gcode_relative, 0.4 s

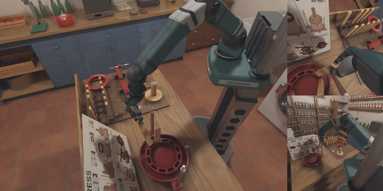R 464 467 167, -47 36 -81, 72 -38 -59, 0, tips 16 37 124, 16 60 125, 7 45 64. Base. Camera 330 876 774, 18 -68 -71, -98 -21 -5

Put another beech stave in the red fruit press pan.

G91 G1 X-0.9 Y3.5 Z-5.0 A0.0 B0.0 C1.7 S0.0
